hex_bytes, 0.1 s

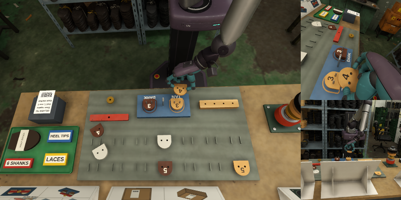R 80 664 332, -7 94 -33, -98 0 20, 32, tips 16 14 111, 16 78 109, 7 45 63, -10 43 56, -22 42 52. Base. Camera 1634, -6 92 39, 100 7 0

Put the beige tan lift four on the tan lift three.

86E81389582E7C77E7D38800800800800800800800800800800800800800800800800800800
